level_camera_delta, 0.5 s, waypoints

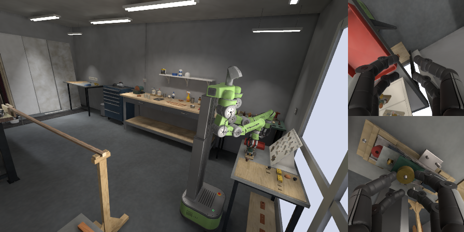R 810 703 1344, -15 99 -1, 8 0 -100, 27, tips 18 -22 147, 18 21 146, -18 9 143, -18 -10 143. L 1081 669 1581, 0 100 0, 89 0 46, 26, tips 18 21 146, 18 -21 147, -18 -21 147, -18 21 147. Base. Camera 766, 3 32 95, 100 -8 0

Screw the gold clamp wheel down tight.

R510500516499631500485t500509497i500489497m500500499r500500500 L501499500500500500499t500500500i500500500m500500500r500500500 B500500500
